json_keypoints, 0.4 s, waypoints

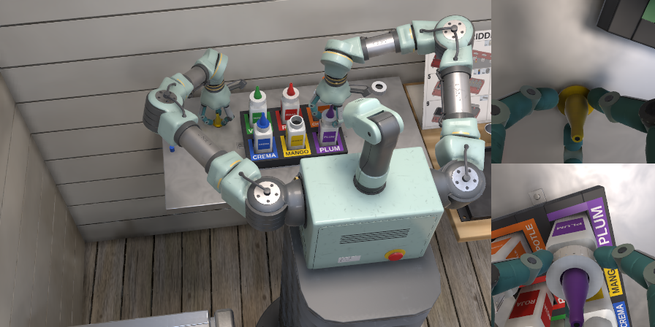R 435 -18 151, 0 0 -100, -69 72 0, 41, tips 0 -27 145, 26 13 146, -24 15 146. L 569 303 27, 0 0 -100, -66 -75 0, 30, tips 0 23 147, 20 -12 146, -20 -12 147. Base. Camera -661 318 1497, 58 -5 -81, -11 -99 -2
{"right": {"points": [435.2, -17.5, 271.0, 456.0, -39.6, 151.0, 413.9, 4.4, 151.1], "thumb": [0.0, -27.2, 145.4], "index": [26.5, 13.1, 146.2], "middle": [-24.2, 15.4, 146.0]}, "left": {"points": [568.3, 303.1, 147.3, 551.9, 284.2, 27.2, 585.2, 322.0, 27.3], "thumb": [0.0, 23.1, 146.6], "index": [20.0, -11.8, 146.4], "middle": [-20.2, -11.7, 146.9]}, "base": [0.0, 0.0, 0.000]}

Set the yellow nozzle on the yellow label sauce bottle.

{"right": {"points": [435.0, -17.1, 277.4, 458.6, -42.9, 157.4, 410.8, 8.2, 157.4], "thumb": [0.0, -33.1, 145.9], "index": [30.8, 15.9, 146.5], "middle": [-29.1, 18.0, 146.2]}, "left": {"points": [568.0, 303.1, 147.1, 556.3, 289.9, 27.1, 579.9, 316.1, 27.1], "thumb": [0.0, 15.1, 146.6], "index": [13.6, -8.5, 146.3], "middle": [-12.4, -6.9, 146.9]}, "base": [0.1, 0.1, 0.000]}
